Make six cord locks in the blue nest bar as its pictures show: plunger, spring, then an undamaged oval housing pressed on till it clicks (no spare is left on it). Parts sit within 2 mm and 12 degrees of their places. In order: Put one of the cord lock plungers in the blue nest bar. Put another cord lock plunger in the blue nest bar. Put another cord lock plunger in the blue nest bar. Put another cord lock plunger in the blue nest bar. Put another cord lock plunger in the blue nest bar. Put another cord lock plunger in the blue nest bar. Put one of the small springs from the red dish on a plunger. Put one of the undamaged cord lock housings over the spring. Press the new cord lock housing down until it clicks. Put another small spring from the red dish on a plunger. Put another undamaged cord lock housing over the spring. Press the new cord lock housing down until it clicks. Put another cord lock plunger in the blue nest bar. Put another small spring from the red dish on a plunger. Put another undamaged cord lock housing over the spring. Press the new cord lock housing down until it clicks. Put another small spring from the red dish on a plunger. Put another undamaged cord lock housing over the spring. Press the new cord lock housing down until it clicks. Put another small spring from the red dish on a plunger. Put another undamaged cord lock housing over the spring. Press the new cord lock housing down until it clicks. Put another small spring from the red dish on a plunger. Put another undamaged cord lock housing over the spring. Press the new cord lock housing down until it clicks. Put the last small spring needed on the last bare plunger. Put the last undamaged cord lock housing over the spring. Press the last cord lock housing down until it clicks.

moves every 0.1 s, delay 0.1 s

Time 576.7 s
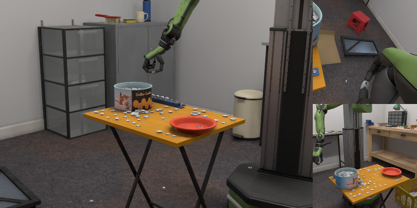C513 R498582745506600496400506502008t518530607i518562608m506543571r490541563e558472760

R497504482500488502500
R498505483500488502500
R498505484500488502500
R498504484500488503500
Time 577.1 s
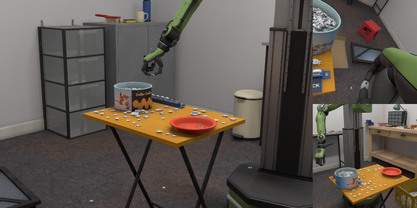C513 R496584738504600497401504485008t518530607i518562608m506543571r490541563e559476758

R498504484500488503500
R499504485500488503500
R499504486500488503500
R499503487500488504500
